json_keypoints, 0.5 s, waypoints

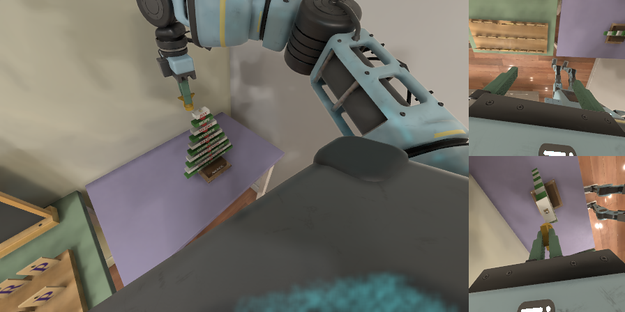R 585 -159 360, 0 0 -100, -100 1 0, 9. L 371 344 609, 0 0 -100, 0 -100 0, 110. Base. Head -33 50. Camera 143 -42 613, 53 -35 -77, -55 -84 0
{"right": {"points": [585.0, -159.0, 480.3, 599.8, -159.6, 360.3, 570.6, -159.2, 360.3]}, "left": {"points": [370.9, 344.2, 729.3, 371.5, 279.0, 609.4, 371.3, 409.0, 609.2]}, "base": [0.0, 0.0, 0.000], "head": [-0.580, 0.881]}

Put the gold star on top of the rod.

{"right": {"points": [583.0, -170.1, 482.3, 593.1, -170.2, 362.3, 573.1, -169.7, 362.3]}, "left": {"points": [370.7, 344.2, 728.5, 370.9, 279.1, 608.5, 370.7, 409.1, 608.4]}, "base": [0.4, -0.2, 0.000]}
